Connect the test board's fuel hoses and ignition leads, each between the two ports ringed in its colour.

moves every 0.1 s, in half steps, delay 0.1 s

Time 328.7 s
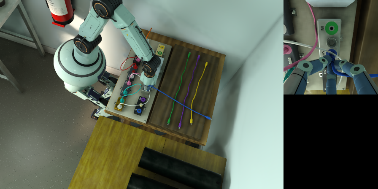C565 R532835422500600500567500426005t500493648i498514646m491506649e479714460

Ri508490500
Ri508488500m505498498
Rt500505498i509483499
Rt500502499i509486499m501500499
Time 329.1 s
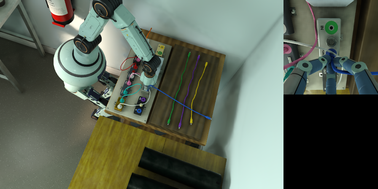C565 R532834422500600500567500425003t500491648i506509647m493505648e479714460

Rt500485499i513498499m490506500
Rt500487497i506513499
Rt500485498i500514500m489505499
Rt500497500i498506501m495502500
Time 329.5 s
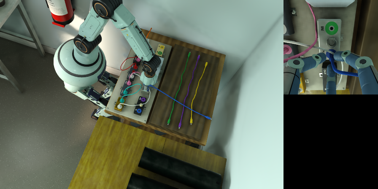C565 R532835422500600500567500425022t500480646i518509646m486509648e479714460

Rt500502501i498500500m499500499
Ri500498500
Rt500503500
Ri501499500
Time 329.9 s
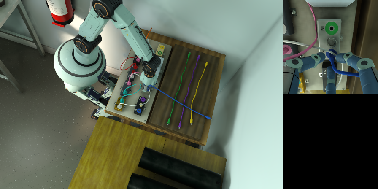C565 R532835422500600500567500425023t500480647i516511647m483510647e479714460

Rm500499500
Ri500499500
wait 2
R502496499
R503494498
R503494498
hold
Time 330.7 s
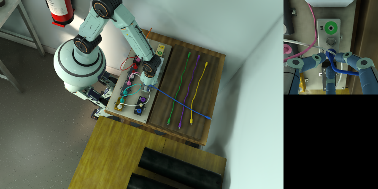C565 R532834422500600500567500425022t500481647i516510647m483509647e478714460

hold
hold
Rt500509500i491494500m510495500
hold
hold
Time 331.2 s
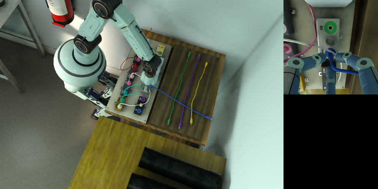C565 R532833422500600500567500425018t500483647i515508647m485509647e478714460

Ri496498499
Ri496498499
Ri494497498
Ri492497497
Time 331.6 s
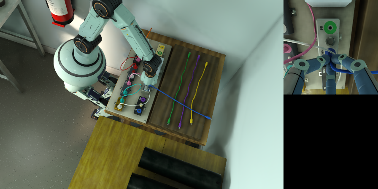C565 R533833422500600500567500425004t500489647i509505648m492505647e478714460

Ri491496495
Rt500502499i491496494m502499499
Rt500503498i491495493m503499498
Rt500504498m505498498
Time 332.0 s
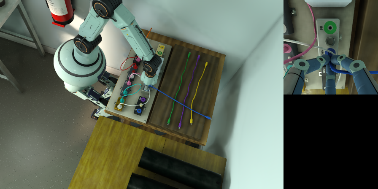C565 R533833422500600500567500425003t500489647i507504647m491505647e478714460

Rt500504498i491495493m506498497
R500500500t500505498m508497497
R498506501i491494494m509497497
R498510501i490493494m510496496
R498512501t500505499
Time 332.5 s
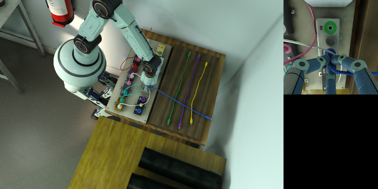C565 R532834422500600500567500425003t500490647i508505646m492505647e479714460

R498516501
R497520502
R497522502
R495526504t500501499i499500501m501500500
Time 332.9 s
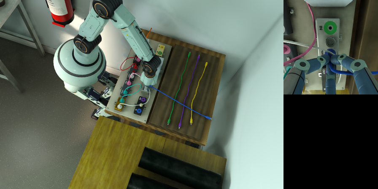C565 R532835422500600500567500426003t500489648i508504646m493504646e479714460

R495528504t500502497i498501502m500501500
R496528505t500503496
Rt500504497i495500501m499499503
R496524505t500505498i494499500m499498504
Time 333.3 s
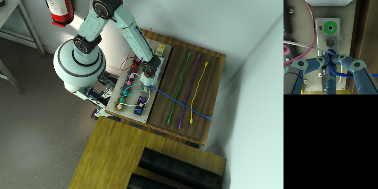C565 R532835422501600499567499425003t500489646i508505647m493505645e479714459

R496522505t500506499i493498498m501496502
R498510504
R501500502
R501498502t500501500i499498497m500499500
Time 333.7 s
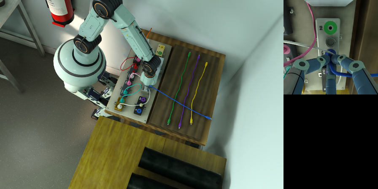C565 R532835422500600500567500425003t500490647i508505649m493505647e479714460

Ri499498496m501498498
Rt500503499i500497497m502498497
Rt500504498i498496495m504496496
Rt500504497i496495496m505495496
Rt500492499i507505501m493504500
